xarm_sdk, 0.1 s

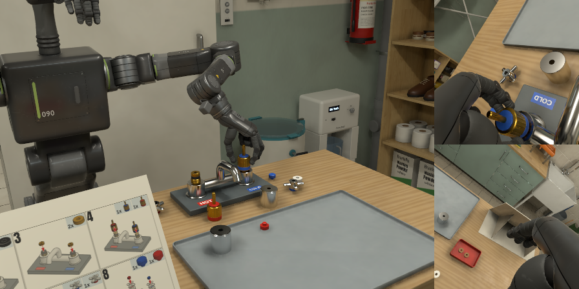R 435 39 1341, 0 0 -100, 100 0 0, 96, tips 15 -12 123, 21 106 124, 4 106 125, -13 107 122, -28 104 102. L 462 406 939, 0 -1 -100, -58 -82 1, 37, tips 16 -21 124, 24 -72 126, 6 -73 125, -10 -40 64, -21 -39 58. Camera 1453 -177 1402, -84 43 -34, 46 88 -4
right.set_servo_cartesian([435.3, 38.7, 1340.6, 179.8, 0.2, 90.0])
right.set_gripper_position(850)
right.move_thumb(14.9, -12.0, 123.1)
right.move_index(21.1, 105.6, 124.2)
right.move_middle(3.9, 106.2, 125.3)
right.move_ring(-12.5, 106.7, 121.6)
right.move_little(-28.2, 104.4, 102.2)
left.set_servo_cartesian([462.4, 406.1, 938.7, 179.7, -0.5, -35.1])
left.set_gripper_position(328)
left.move_thumb(15.7, -20.6, 123.7)
left.move_index(23.6, -72.4, 125.5)
left.move_middle(6.2, -73.0, 124.8)
left.move_ring(-9.6, -39.6, 63.6)
left.move_little(-21.4, -38.9, 57.9)

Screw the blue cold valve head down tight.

right.set_servo_cartesian([435.7, 38.8, 1340.5, 179.8, 0.2, 90.0])
left.set_servo_cartesian([462.4, 406.1, 938.3, 179.8, 0.3, -6.6])
left.set_gripper_position(246)
left.move_thumb(14.7, -26.7, 124.7)
left.move_index(23.6, -64.4, 125.5)
left.move_middle(6.1, -67.0, 125.8)
left.move_ring(-9.6, -40.7, 66.4)
left.move_little(-21.4, -38.9, 59.8)
